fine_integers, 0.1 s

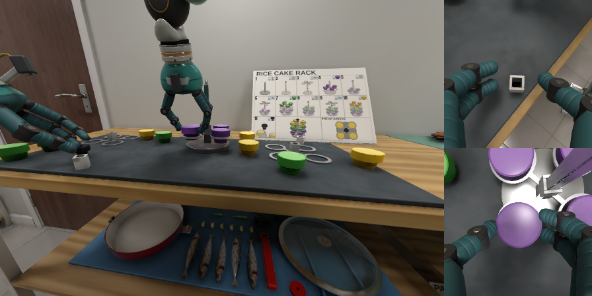R 589 32 82, 35 -6 -93, -17 -99 0, 44, tips 0 -31 146, 12 31 147, -12 30 147. L 505 253 66, 28 -63 -73, -92 -40 0, 44, tips 0 31 145, 12 -30 146, -12 -30 146. Camera 194 -10 143, 95 -10 -30, -11 -99 0
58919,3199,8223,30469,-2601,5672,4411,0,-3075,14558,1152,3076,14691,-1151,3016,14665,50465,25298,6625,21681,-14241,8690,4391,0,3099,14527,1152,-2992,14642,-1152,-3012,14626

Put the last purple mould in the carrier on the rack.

58918,3200,7523,30463,-2590,5666,2933,0,-2126,14360,1151,2306,14571,-1151,2256,14490,50455,25286,6589,21680,-14241,8683,4367,0,3125,14530,1152,-2991,14649,-1151,-2941,14642
